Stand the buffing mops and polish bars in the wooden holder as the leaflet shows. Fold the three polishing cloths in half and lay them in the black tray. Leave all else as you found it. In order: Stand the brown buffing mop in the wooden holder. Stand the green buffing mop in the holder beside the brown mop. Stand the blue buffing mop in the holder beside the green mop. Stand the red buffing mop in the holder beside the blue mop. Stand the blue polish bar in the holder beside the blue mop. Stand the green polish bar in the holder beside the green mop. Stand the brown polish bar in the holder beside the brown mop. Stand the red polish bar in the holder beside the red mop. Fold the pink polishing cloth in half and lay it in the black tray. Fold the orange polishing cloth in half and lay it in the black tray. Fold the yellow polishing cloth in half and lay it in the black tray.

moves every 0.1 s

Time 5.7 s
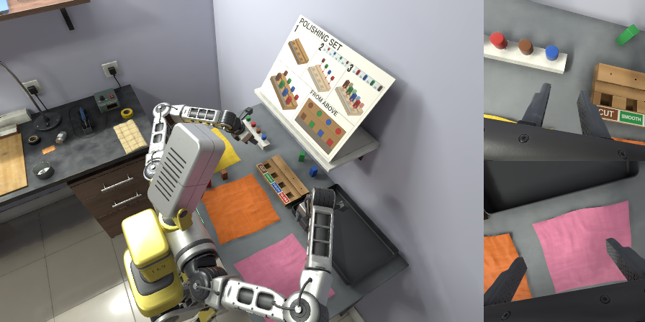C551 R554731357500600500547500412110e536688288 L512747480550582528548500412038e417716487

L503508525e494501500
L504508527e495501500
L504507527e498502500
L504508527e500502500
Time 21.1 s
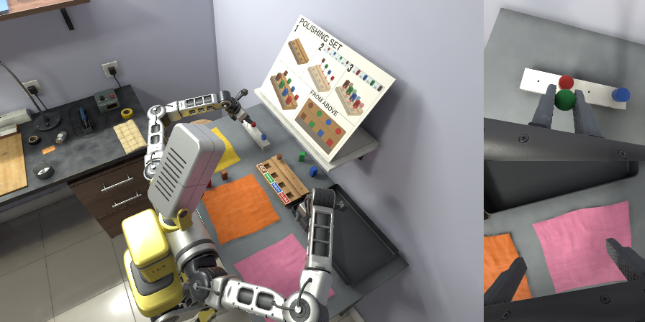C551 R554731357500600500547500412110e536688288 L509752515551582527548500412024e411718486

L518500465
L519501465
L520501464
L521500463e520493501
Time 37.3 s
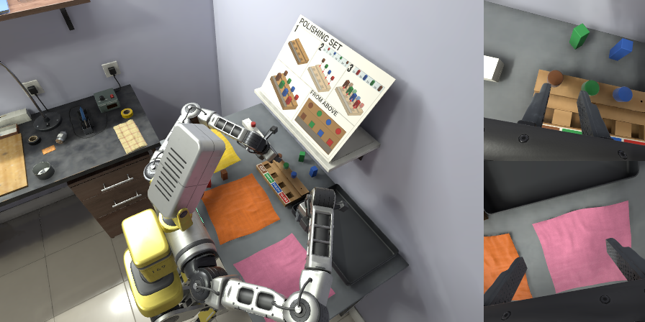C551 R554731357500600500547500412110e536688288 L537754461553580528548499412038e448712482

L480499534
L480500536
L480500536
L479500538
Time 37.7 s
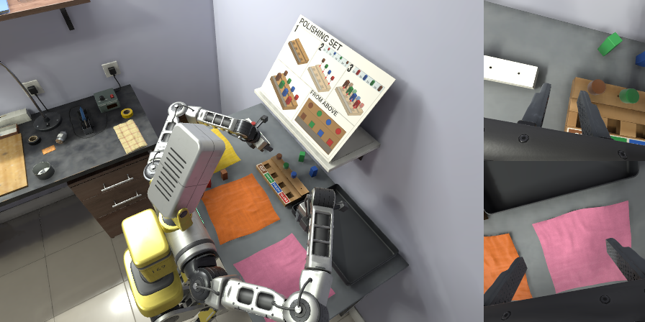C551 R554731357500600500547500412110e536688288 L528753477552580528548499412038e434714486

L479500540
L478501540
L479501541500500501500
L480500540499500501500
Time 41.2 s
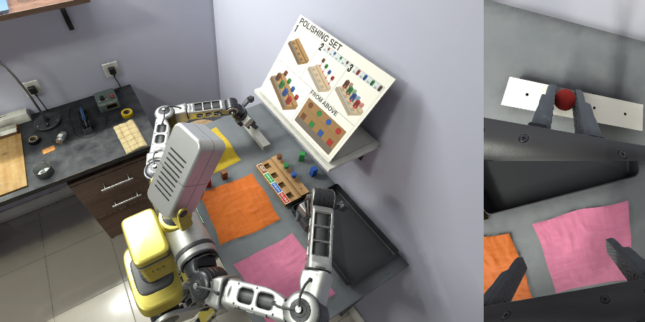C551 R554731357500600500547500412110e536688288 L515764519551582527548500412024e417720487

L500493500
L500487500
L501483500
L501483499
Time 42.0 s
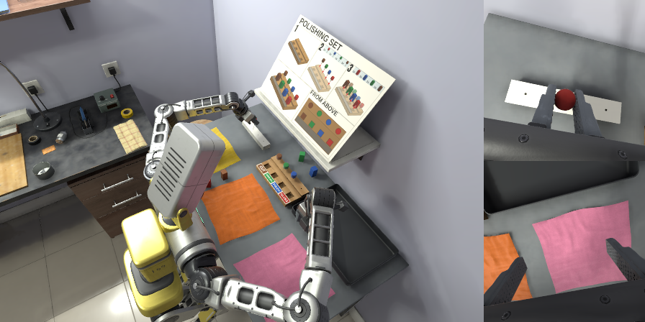C551 R554731357500600500547500412110e536688288 L517754515551582527548500412024e419717487

L512495465
L511498464e508495500
L511500463e510492499
L511500461e513493499
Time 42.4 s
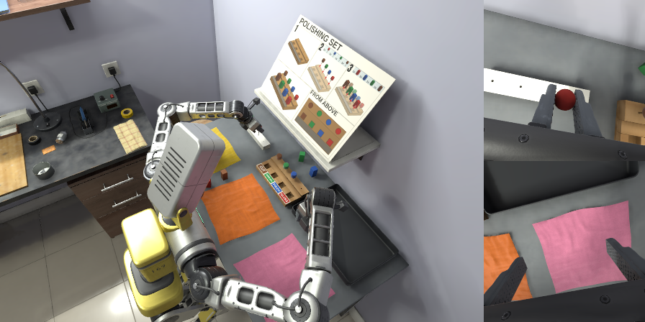C551 R554731357500600500547500412110e536688288 L522753499551582528548500412024e422715487

L512499460e517496499
L513499459
L515501459
L518500460
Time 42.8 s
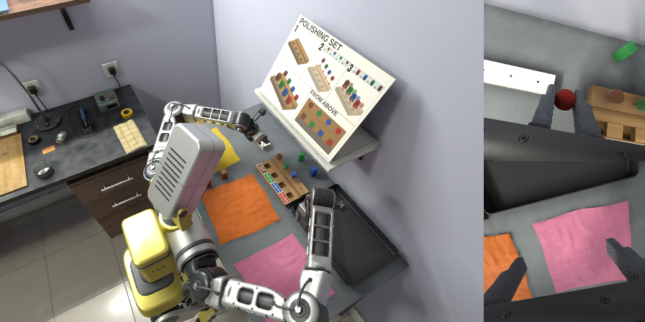C551 R554731357500600500547500412110e536688288 L527752484551582528548500412024e431713486

L520500460
L521500461
L521500461
L521500462
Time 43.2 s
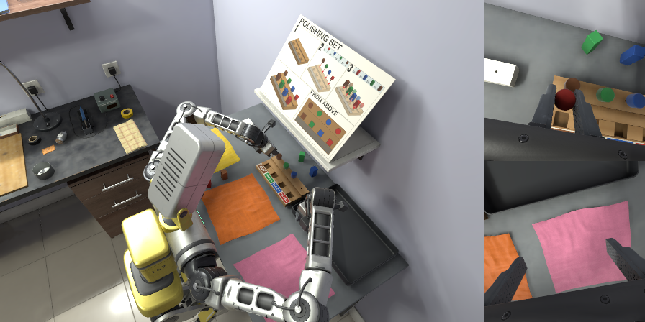C551 R554731357500600500547500412110e536688288 L537752464551582528548500412024e445711483

L521500462
L521500462
L520500463
L520500464
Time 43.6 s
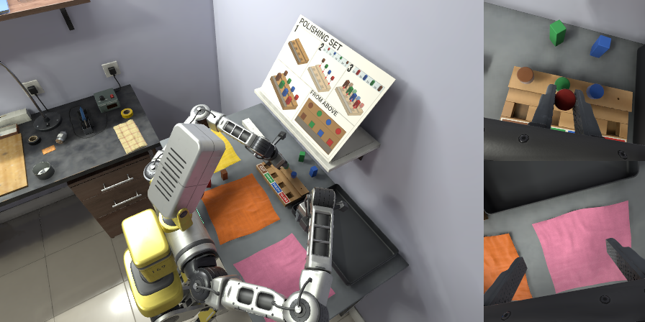C551 R554731357500600500547500412110e536688288 L544752450551582528548500412024e460710476

L519500466e529494479
L518500468
L519500469
L520501472
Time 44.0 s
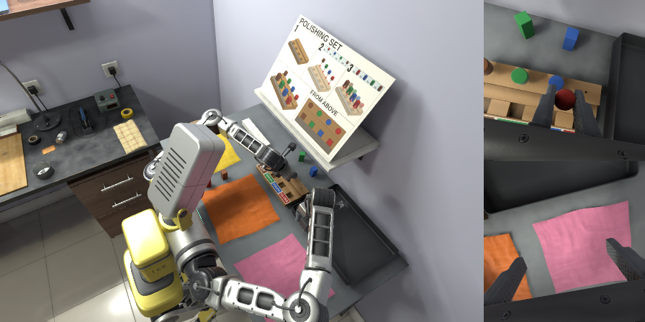C551 R554731357500600500547500412110e536688288 L554752433551582528548500412024e472708466

L522502480
L523504489
L519509497
L513512501
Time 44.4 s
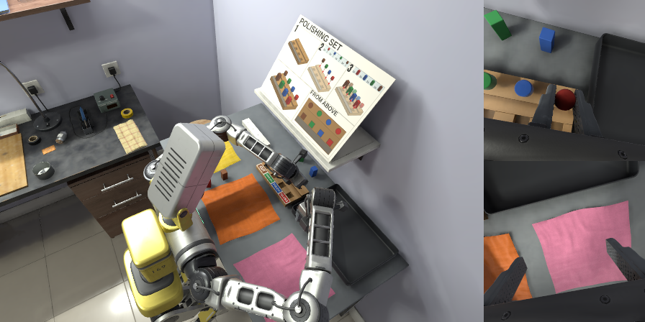C551 R554731357500600500547500412110e536688288 L563754427550582528548500412024e480709458

L506508501
L502502500
hold
hold
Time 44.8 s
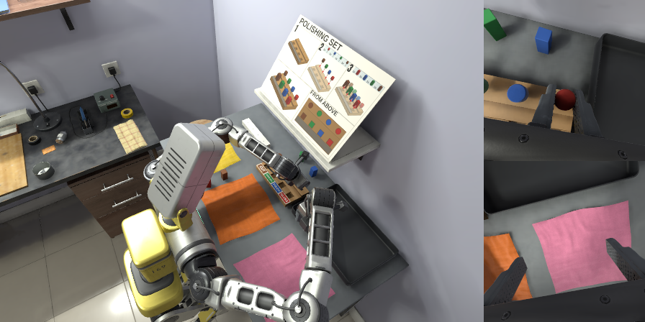C551 R554731357500600500547500412110e536688288 L565757428551582527548500412024e481710458

L499501500501500498500
L498503500502500497500
L499504500
L500503501
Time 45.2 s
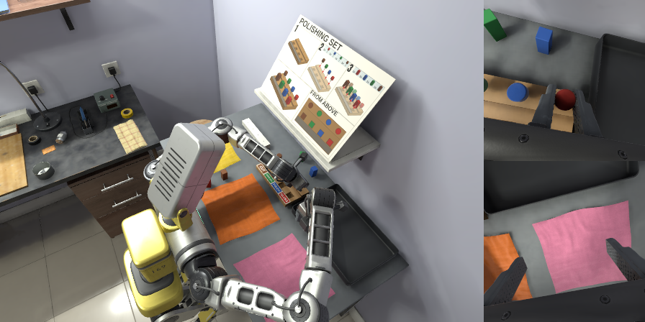C551 R554731357500600500547500412110e536688288 L564758428553580529548500412024e480711458

L500504500
L500505500
L500506500
L500507500
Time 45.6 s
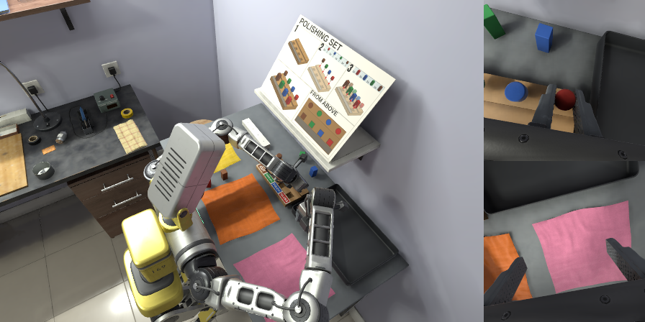C551 R554731357500600500547500412110e536688288 L564760428553580529548500412024e480712458

L500508500
L500508500
L500507500
L500505500
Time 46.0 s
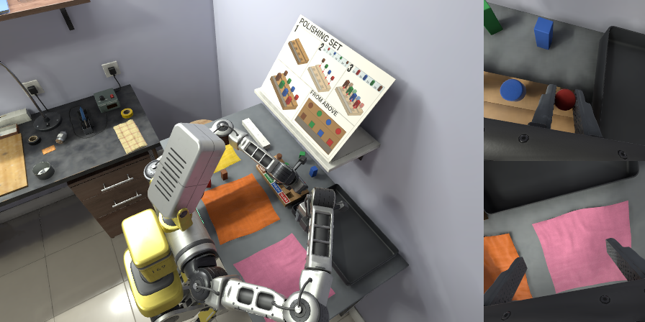C551 R554731357500600500547500412110e536688288 L564763428553580529548500412024e481713458

L500503500
hold
hold
L500501500500500500514
hold
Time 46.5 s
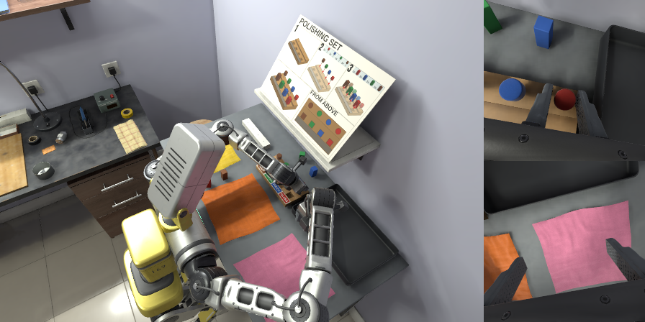C551 R554731357500600500547500412110e536688288 L564764428553580529548500412032e481714458

hold
hold
L498497499
L495492497
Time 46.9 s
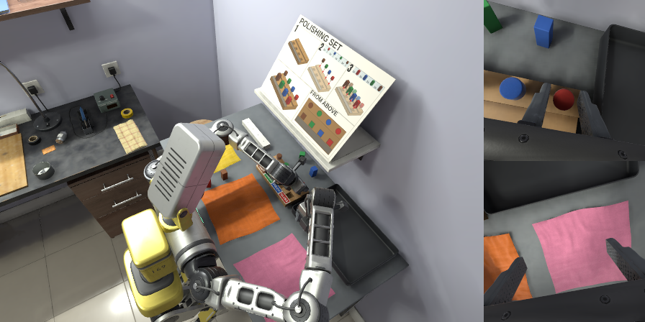C551 R554731357500600500547500412110e536688288 L564763427553580529548500412038e481714459

L492487496
L490485495
L490485495
L491486495
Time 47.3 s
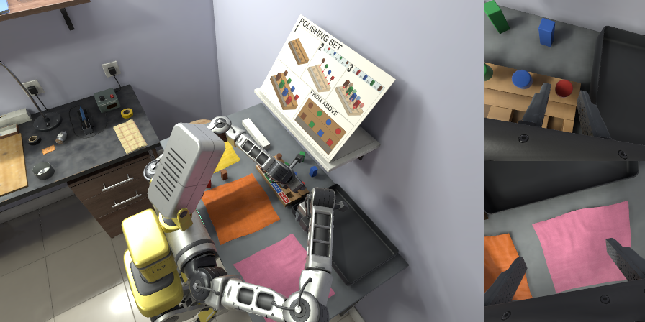C551 R554731357500600500547500412110e536688288 L560757425553580529548500412038e479710460

L494490496
hold
hold
hold
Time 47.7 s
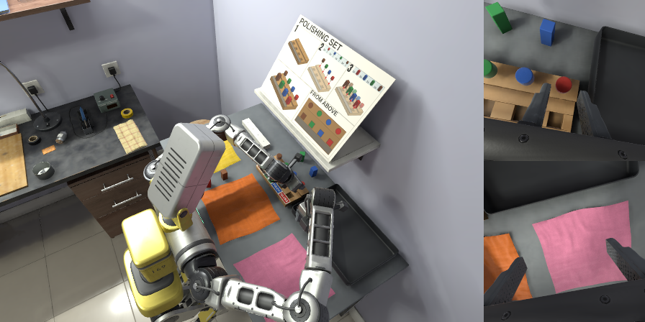C551 R554731357500600500547500412110e536688288 L559755424553580529548500412038e479709460

L503497507
L506494513500501500504
L509493518500501501500
L511494519499501501500
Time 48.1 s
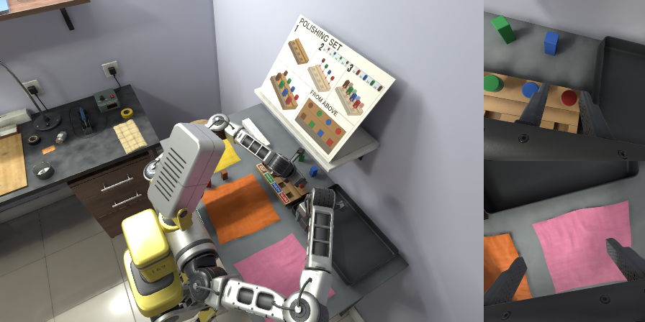C551 R554731357500600500547500412110e536688288 L562753430552580528547500412042e477708461

L512496521499501501500
L513500523499502502500
L515503524499503503500
L517505524499503503503
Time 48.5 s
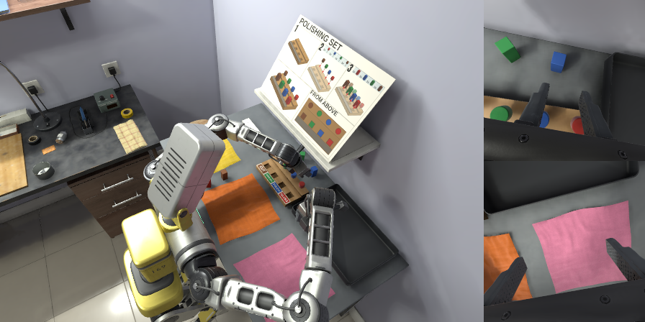C551 R554731357500600500547500412110e536688288 L568753440550583525544500410044e477709462

L518508522498502503500
L519510519498501504500
L519514515498500504500
L517516512498500503500
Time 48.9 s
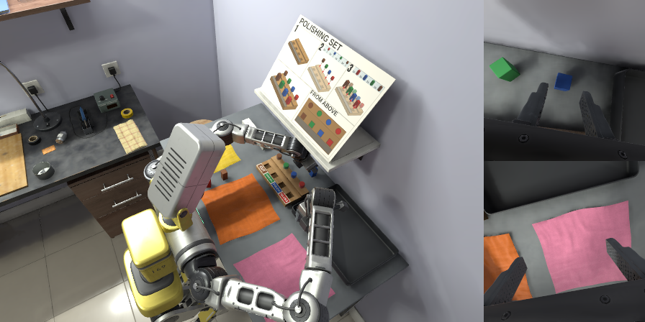C551 R554731357500600500547500412110e536688288 L576758448546586522543500410045e481713458

L514519509499500502500
L512519506500500501500
L509519504500500501500
L507516503
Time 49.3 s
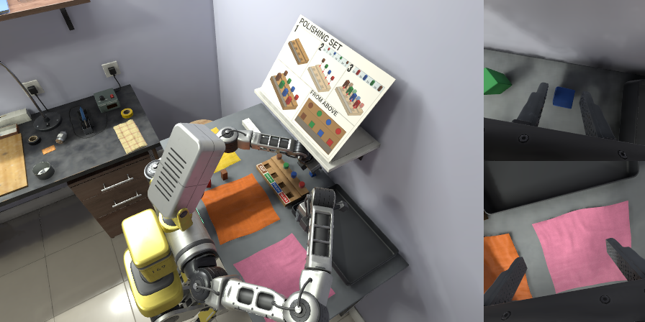C551 R554731357500600500547500412110e536688288 L581766451544587521543500410045e485718452

L504510502
L501503500
hold
hold
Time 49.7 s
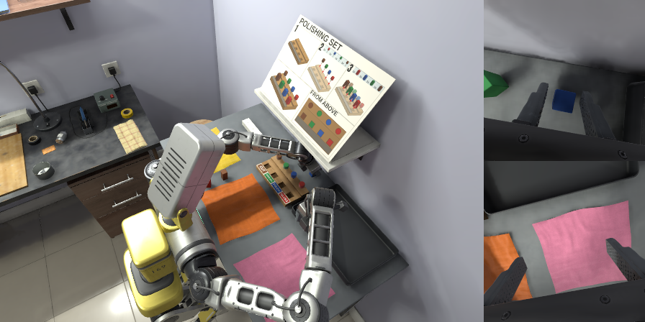C551 R554731357500600500547500412110e536688288 L581768451544587521543500410045e486719451

L500500501
L500500501500500500497
hold
L500500500500500500497
L500500500500500500497
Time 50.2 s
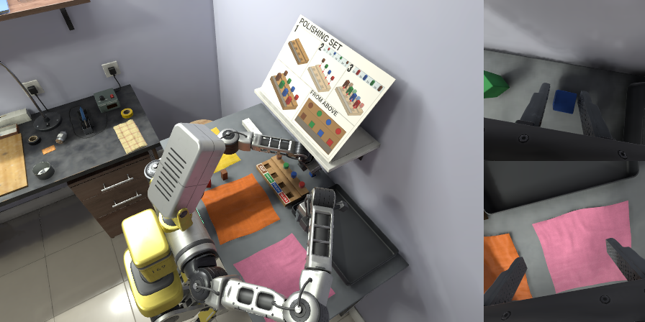C551 R554731357500600500547500412110e536688288 L581768451544587521543500410040e486719452

L500500500500500500497
L500500500500500500497
L500500500500500500497
L500500500500500500497
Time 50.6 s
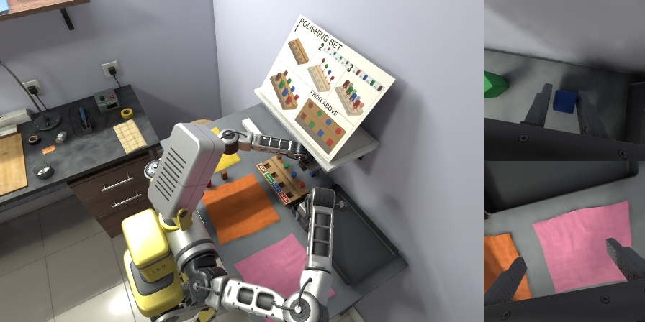C551 R554731357500600500547500412110e536688288 L581768451544587521543500410034e486719452

L500500500500500500497
L500500500500500500497
L500500500500500500497
L500500500500500500497
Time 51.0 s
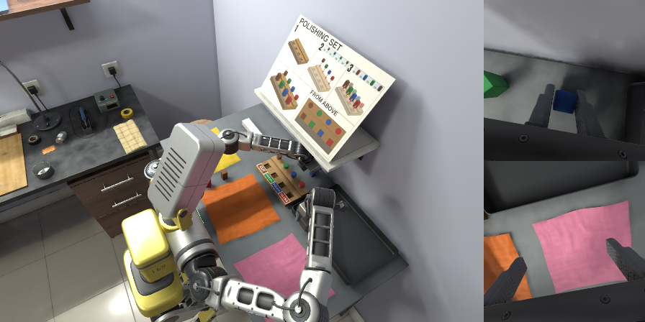C551 R554731357500600500547500412110e536688288 L581768451544587521543500410028e486719452

L500500500500500500497
L500500500500500500497
L500500500500500500497
L500500500500500500497
hold
hold
L500500500500500500497
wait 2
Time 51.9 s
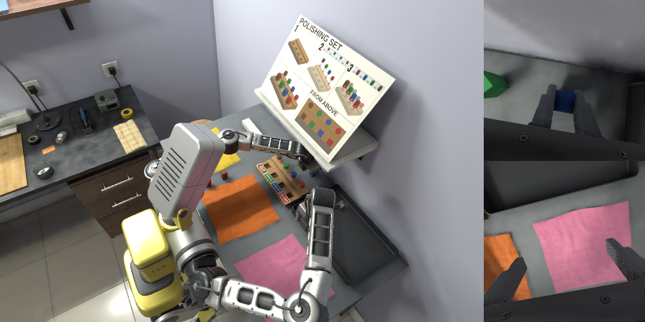C551 R554731357500600500547500412110e536688288 L581768451544587521543500410024e486719452

L499492500
L498485499
L497479498501500499500
L496478498502500497500
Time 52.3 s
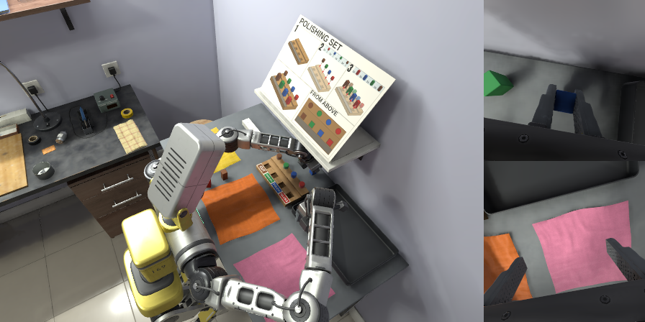C551 R554731357500600500547500412110e536688288 L580762451544587521543500410024e485717452

L493476497504499492500
L489476496505498489500
L485477494505498489500
L482479492505499490500
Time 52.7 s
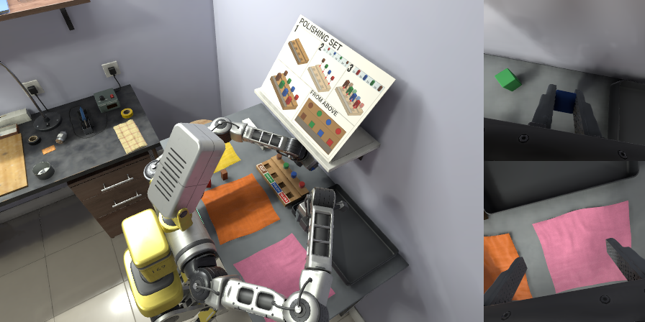C551 R554731357500600500547500412110e536688288 L576752449555578528545500411024e478711460

L479482491504499492500
L476485489503499494500
L473490487
L471495486500499500500
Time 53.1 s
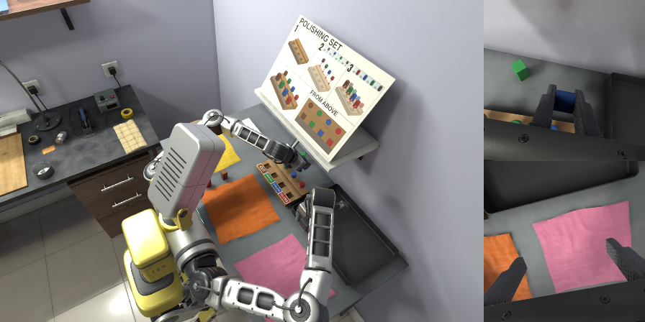C551 R554731357500600500547500412110e536688288 L565745444562571532546500411024e471707467

L470499486498498504500
L471501486497499506500
L472504486496499508500
L474507487495499509500
